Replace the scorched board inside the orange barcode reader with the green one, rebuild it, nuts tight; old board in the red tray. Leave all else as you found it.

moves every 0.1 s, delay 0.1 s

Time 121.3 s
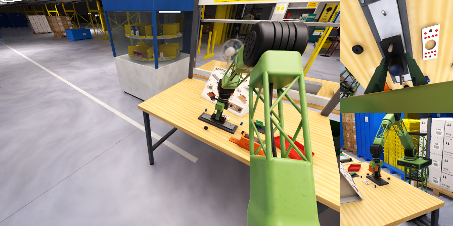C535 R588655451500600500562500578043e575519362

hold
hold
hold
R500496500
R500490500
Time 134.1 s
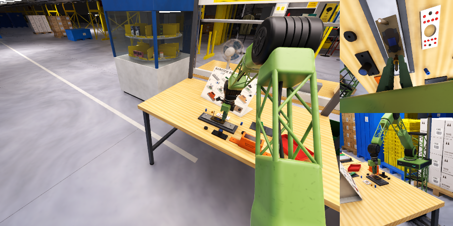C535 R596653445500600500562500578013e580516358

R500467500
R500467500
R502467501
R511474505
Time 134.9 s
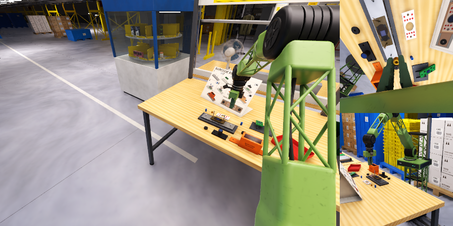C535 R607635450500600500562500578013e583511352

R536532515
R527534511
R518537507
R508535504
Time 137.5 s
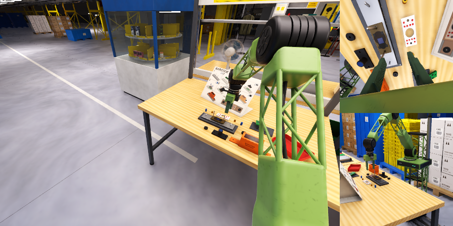C535 R600640453501600500562500578054e581515357

R476524497
R491531499
R498534500
R499530500
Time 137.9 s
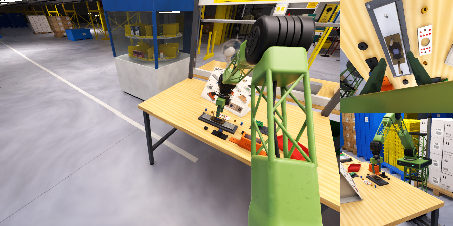C535 R588650451501600500562500578054e575517360

R500522500
R501514500
R500506500
hold
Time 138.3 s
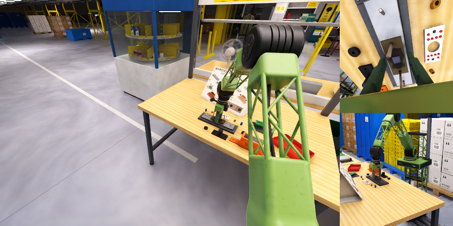C535 R588660451500600500562500578054e576521364

R500500500
R500499500500500500485
hold
R500500500
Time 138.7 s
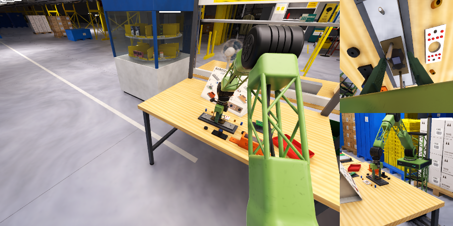C535 R588660451500600500562500578053e576522364

hold
hold
R500500500500500500494
hold
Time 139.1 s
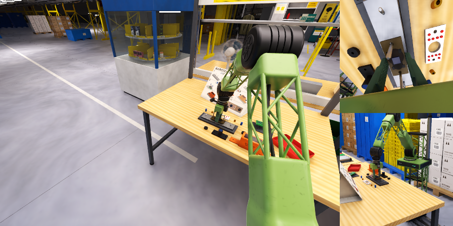C535 R588660451500600500562500578043e576521364

hold
R500495500
R500488500
R500478500
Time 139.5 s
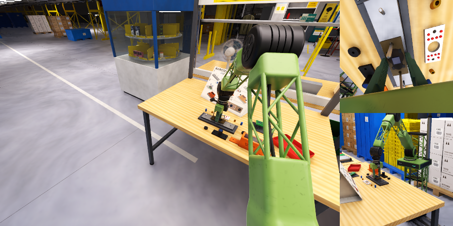C535 R588659451500600500562500578043e575521364

R500471500
R500467500
R500467500
R500466500
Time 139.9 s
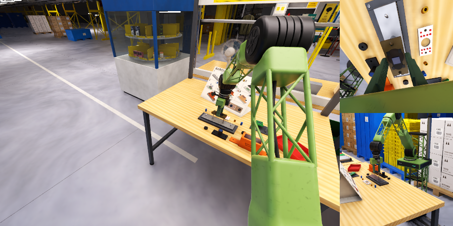C535 R588646451500600500562500578043e575516359

R502467498
R510470493500502500500
R520475487500504500500
R531489479500506500500
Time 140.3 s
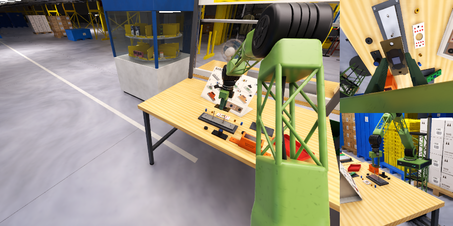C535 R591632449500600500564500577043e575510352

R540503473500507500500
R543511470500508500500
R543512470500508500500
R543512471500508500500
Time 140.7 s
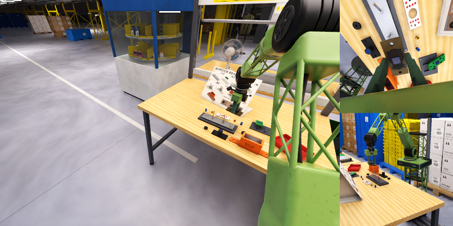C535 R608633437500600500572500569043e583505345

R544512471499508500500
R544512470499508500500
R543512470500508500500
R543512470500508500500
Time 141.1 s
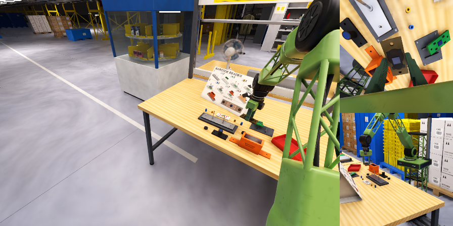C535 R628639424500600500580500560043e594504340

R543512471500508499500
R543512471500508499500
R543512470500508500500
R543512470499508500500
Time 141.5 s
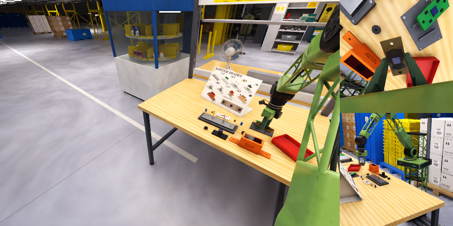C535 R647644411500600500587500550043e606503335

R543512471499507500500
R543512471500507500500
R542512471500508499500
R537510475500507499500
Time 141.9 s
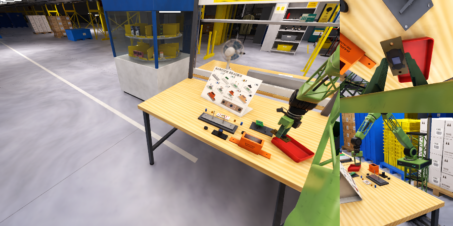C535 R666650398499600500592501539043e618505330

R530508480500506500500
R520505486
R511503492500502500500
R505502496
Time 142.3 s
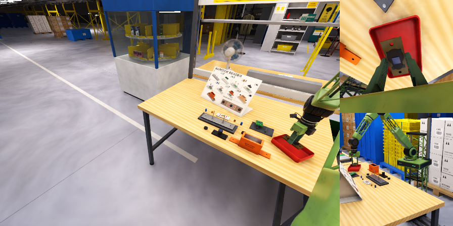C535 R677653390499600500595500533043e627507326

R503501498
hold
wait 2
R500504500
R500509500
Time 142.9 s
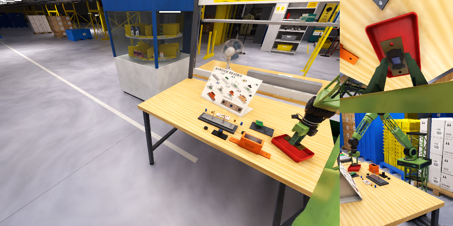C535 R678653389500600500595500532043e628507326

R500515500
R500518500
R501520500
R501519501
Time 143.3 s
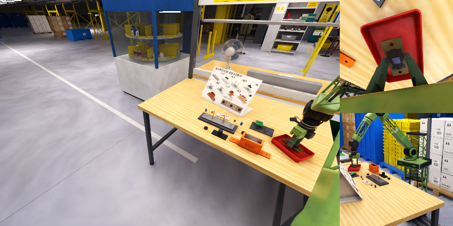C535 R678659389500600500595500532043e630510328

R501514501
R500508500500500499510
R500504499500500499507
hold
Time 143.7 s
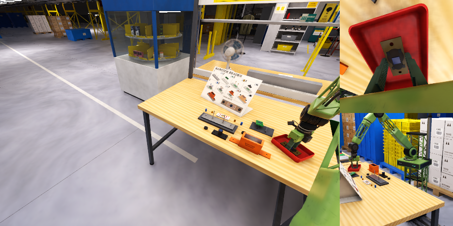C535 R679666389500600500595500532043e632513331

R500500500
hold
hold
hold
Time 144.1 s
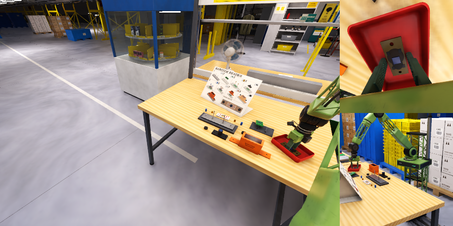C535 R679666389500600500595500532050e632514331

R500495500
R500489500
R500479500
R500470502500501500504
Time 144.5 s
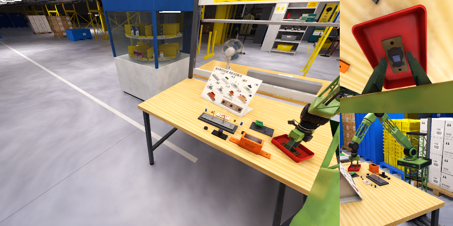C535 R678663389500600500595500532050e631512330

R497466510500505500500
R494469522500509500500
R490484535500515500500
R487499544500520500500
